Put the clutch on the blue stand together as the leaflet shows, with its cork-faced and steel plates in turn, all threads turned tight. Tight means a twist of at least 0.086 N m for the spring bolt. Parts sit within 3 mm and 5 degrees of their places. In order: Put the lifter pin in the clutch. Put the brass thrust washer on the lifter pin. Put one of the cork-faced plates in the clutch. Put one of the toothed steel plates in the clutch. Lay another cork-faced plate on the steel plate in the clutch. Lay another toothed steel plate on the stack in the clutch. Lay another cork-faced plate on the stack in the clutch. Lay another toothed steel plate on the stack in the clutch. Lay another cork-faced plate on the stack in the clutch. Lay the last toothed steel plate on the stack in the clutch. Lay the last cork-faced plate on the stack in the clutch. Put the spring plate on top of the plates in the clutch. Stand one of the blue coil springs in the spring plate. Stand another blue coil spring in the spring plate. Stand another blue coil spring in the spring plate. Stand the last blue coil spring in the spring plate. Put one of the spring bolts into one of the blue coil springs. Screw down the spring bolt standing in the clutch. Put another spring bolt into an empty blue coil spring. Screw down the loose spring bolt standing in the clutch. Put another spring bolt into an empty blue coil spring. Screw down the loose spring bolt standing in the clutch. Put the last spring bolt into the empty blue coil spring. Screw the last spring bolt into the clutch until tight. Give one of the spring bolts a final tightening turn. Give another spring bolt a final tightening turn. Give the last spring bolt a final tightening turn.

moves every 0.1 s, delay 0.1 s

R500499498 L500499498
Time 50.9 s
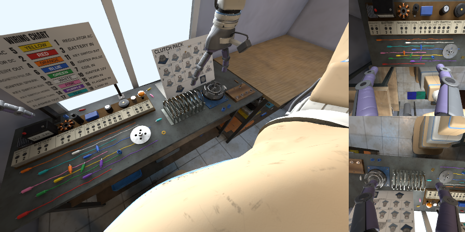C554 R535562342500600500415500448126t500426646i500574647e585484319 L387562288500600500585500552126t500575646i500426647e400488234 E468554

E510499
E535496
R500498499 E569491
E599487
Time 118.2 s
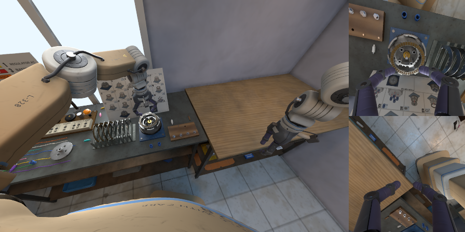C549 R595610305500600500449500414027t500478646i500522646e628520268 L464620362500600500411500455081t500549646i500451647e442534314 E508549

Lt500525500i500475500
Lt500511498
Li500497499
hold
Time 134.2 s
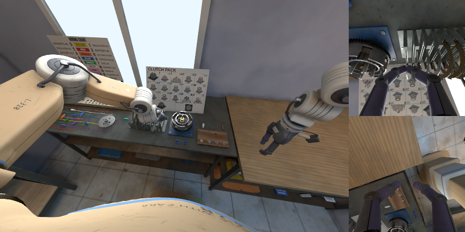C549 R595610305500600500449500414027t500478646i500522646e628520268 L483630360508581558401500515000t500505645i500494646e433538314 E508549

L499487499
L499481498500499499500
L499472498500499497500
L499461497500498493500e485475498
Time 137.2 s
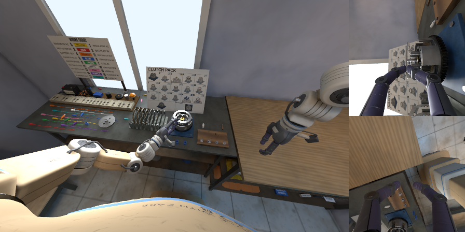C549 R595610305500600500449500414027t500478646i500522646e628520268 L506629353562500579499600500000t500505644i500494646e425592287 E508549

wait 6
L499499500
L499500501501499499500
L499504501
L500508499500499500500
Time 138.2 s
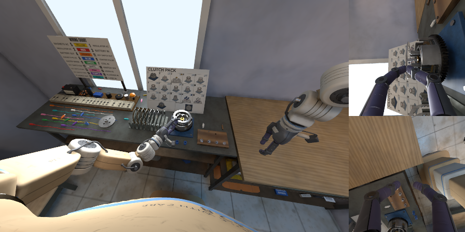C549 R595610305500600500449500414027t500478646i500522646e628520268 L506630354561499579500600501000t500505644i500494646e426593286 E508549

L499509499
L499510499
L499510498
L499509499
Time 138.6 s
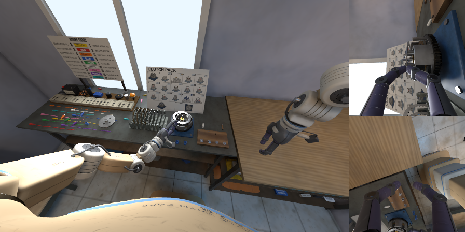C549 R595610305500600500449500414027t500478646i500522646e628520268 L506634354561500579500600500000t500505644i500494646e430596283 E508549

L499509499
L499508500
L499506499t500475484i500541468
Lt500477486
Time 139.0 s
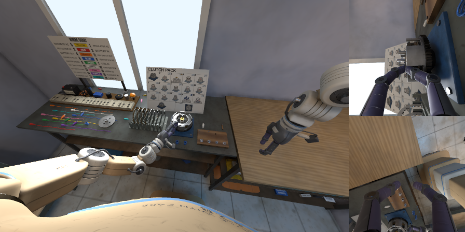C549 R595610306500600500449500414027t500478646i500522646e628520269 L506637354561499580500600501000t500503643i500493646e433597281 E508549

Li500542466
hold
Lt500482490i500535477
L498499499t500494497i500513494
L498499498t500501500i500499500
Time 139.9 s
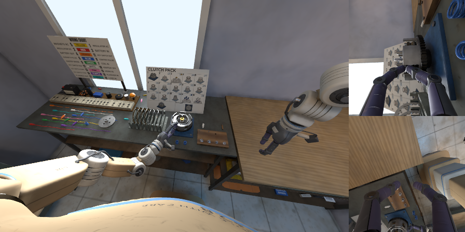C549 R595610305500600500449500414027t500478646i500522646e627520268 L504639352560500580500600500001t500507644i500489647e430598280 E508549

L477493485499503508500
L471489492498505517500t500503501i500499500
L463485498497507527500t500503501
L456480501496510536500t500503501
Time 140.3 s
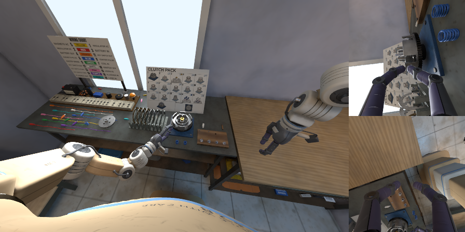C549 R595610306500600500449500414027t500478646i500522646e628520268 L494637347563513577482598498004t500509645i500489646e410586289 E508549

L452477503495512541500t500502501
L452477503495513542500
L452478506495512541500e465429507
L454482511495510537500t500501500e480445503
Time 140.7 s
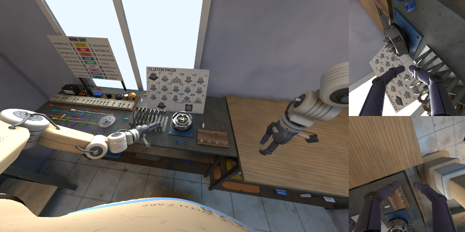C549 R595610305500600500449500414027t500478646i500522646e628520268 L474630348555553565431572500007t500512646i500488646e389555296 E508549

L453486519495509535500
L452490526495508533500
L453491529495508531500
L455492528495507530500
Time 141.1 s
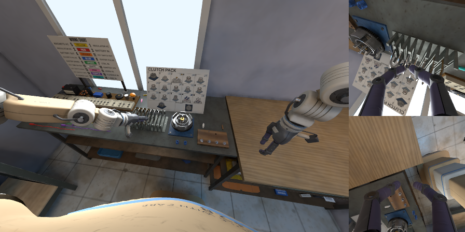C549 R595610305500600500449500414027t500478646i500522646e628520268 L454626357530577556405532508008t500513646i500488646e389539299 E508549

L464493522496505525500e523479517
L475494515497503518500e521485514
L485495509499502511500e514492510
hold
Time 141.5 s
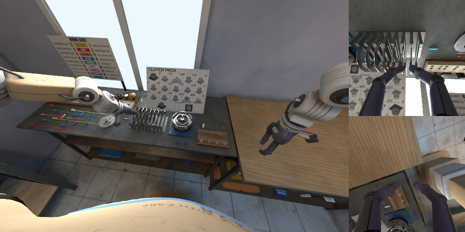C549 R595610305500600500449500414027t500478646i500522646e628520268 L440624365509586550401502514008t500513646i500488646e395532303 E508549

hold
hold
hold
hold
hold
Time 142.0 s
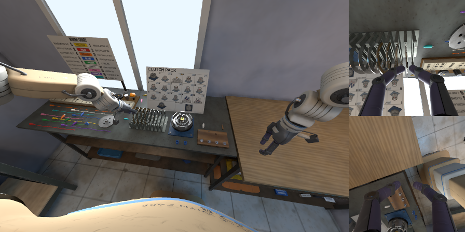C549 R595610305500600500449500414027t500478646i500522646e628520268 L439624365507586550401500514008t500513646i500488646e396532304 E508549

L501499498
hold
hold
hold
L500503501
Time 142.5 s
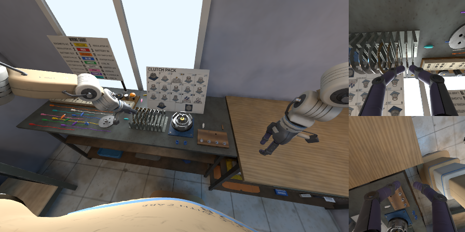C549 R595610305500600500449500414027t500478646i500522646e628520268 L440624365507586550401500514008t500513646i500488646e396532304 E508549

L500508503
L501510504
L501508504t500495500i500504500
L500504501500500500500
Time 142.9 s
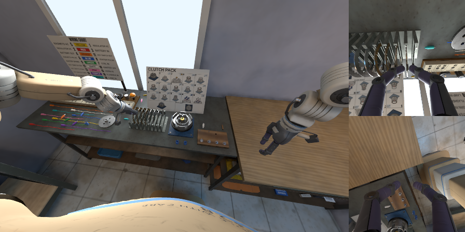C549 R595610305500600500449500414027t500478646i500522646e628520268 L440628367507586550401500514006t500512646i500489646e398535305 E508549

L500500499i500504500
Lt500495500i500505500
Lt500495497i500508496
Lt500483491i500525486
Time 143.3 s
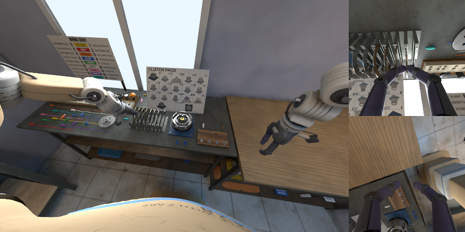C549 R595610305500600500449500414027t500478646i500522646e628520268 L440629367507586550401500514000t500508646i500491647e398535305 E508549

Lt500474483i500538472
Lt500472481i500539470
Li500539470
Lt500473482
hold
L499495499
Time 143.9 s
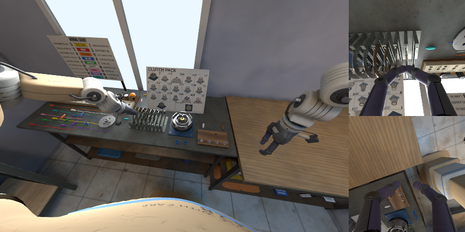C549 R595610305500600500449500414027t500478646i500522646e628520268 L440629367507586550401500514000t500506644i500493645e398535305 E508549

L499491499
L500488499
L500486499
L499479498500499499500
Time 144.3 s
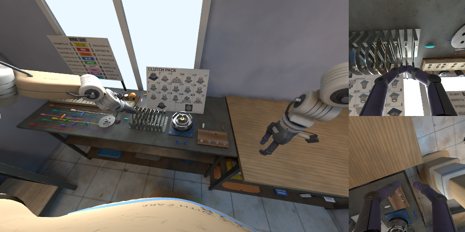C549 R595610305500600500449500414027t500478646i500522646e628520268 L440625367507586550401500514000t500506644i500493645e397533304 E508549

L498468498500499498500
L495457496500499495500e485479488
L493448494501498492500e479477482
L495449493501497489500e478479479
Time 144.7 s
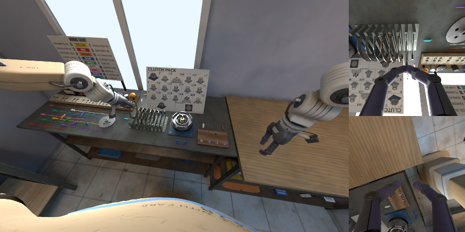C549 R595610305500600500449500414027t500478646i500522646e628520268 L438608366513585551401507512000t500506644i500493645e390525299 E508549

L502458492501497487500e482488482
L517478492502495479500
L530498491503493472500
L538511490504492467500
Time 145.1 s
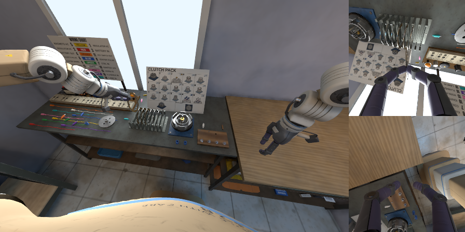C549 R595610305500600500449500414027t500478646i500522646e628520268 L445598363532577555407535506000t500505644i500493645e381526291 E508549

L542516489504492466500
L545519489504491466500
L547519489505491466500
L549521488505491465500e519554510
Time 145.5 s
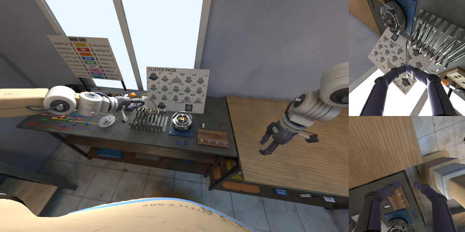C549 R595610305500600500449500414027t500478646i500522646e628520268 L465605360556552564434575498000t500505644i500493645e380543290 E508549

L551523488505491465500e532564512
L553525488505491465500e545574509
L553524488505491466500e557578500
L553524487505492470500e565575491
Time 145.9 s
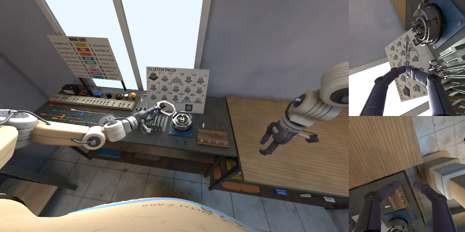C549 R595610305500600500449500414027t500478646i500522646e628520268 L487614356565517574477597497000t500505644i500493645e397571294 E508549

L550524488504493476500e568564483
L540525490503495486500t500474484i500540470e557545483
L526524492
L514526495500499499500
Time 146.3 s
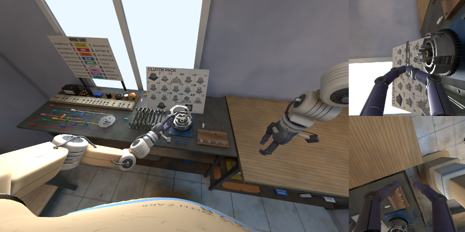C549 R595610305500600500449500414027t500478646i500522646e627520268 L504624353562500578500600500000t500505644i500493645e419590288 E508549

L504523497
L500514498
L499504498
hold
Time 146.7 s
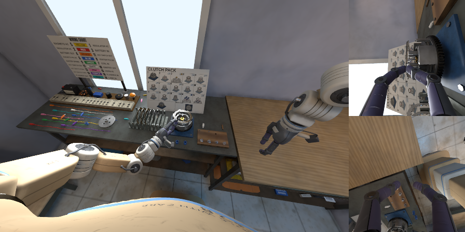C549 R595610305500600500449500414027t500478646i500522646e628520268 L505630353562500578500600500000t500505644i500493645e424594285 E508549

L499499499
hold
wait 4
L499499498500498500500
L499501498500497500500
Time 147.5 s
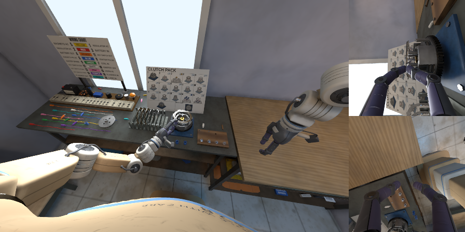C549 R595610305500600500449500414027t500478646i500522646e628520268 L505630353562500579500600500000t500505644i500493645e424594285 E508549

L499506498
L499510499
L500511499
L499511499
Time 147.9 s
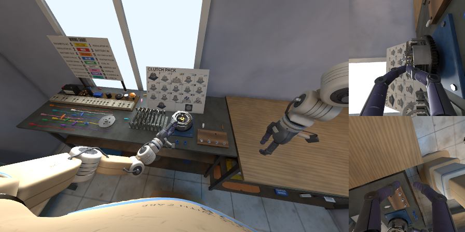C549 R595610305500600500449500414027t500478646i500522646e628520268 L505635353560500580500600500000t500505644i500493645e428597282 E508549

L499511498
L499509499
L500505499
L499501499t500475484i500540469
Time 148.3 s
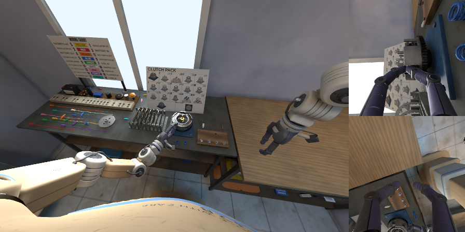C549 R595610305500600500449500414027t500478646i500522646e627520268 L505639352560500580500600500000t500505644i500493645e431599279 E508549

hold
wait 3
L498498499
hold
hold
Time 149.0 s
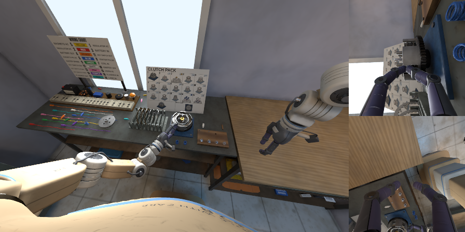C549 R595610305500600500449500414027t500478646i500522646e627520268 L505639352560500580500600500000t500505644i500493645e431599279 E508549

L499498500
hold
L499498499t500481489i500532478
Lt500493497i500512494
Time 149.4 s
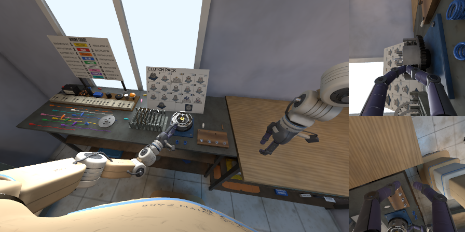C549 R595610305500600500449500414027t500478646i500522646e627520268 L505639353560500580500600500000t500505644i500493645e431598279 E508549

L498498498t500501500i500499500
L496498496t500503500i500497500
L494498492
L489498486
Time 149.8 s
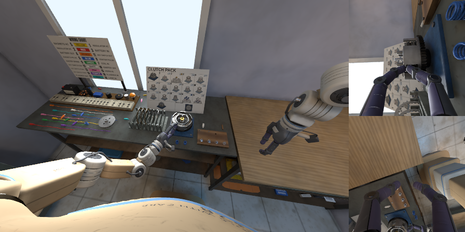C549 R595610305500600500449500414027t500478646i500522646e627520268 L504639351560500580500600500001t500508645i500491646e429598279 E508549

L485497482501500501500e483498500
L484493485500502510500t500501500i500499500e470486514
L484488491499505521500t500503501e458471527
L483482497497508533500i500498501e450453538
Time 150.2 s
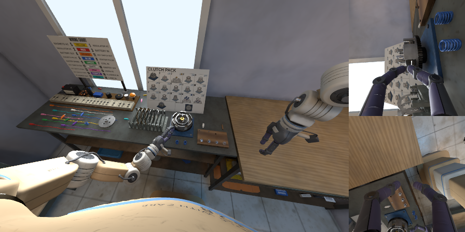C549 R595610306500600500449500414027t500478646i500522646e627520268 L499637346561507579489599499002t500509645i500490646e416593284 E508549

L482478499496510541500t500503501e455440541
L482477500496511545500e467435538
L483478503496511546500e482431536
L483483507497510541500e499437532
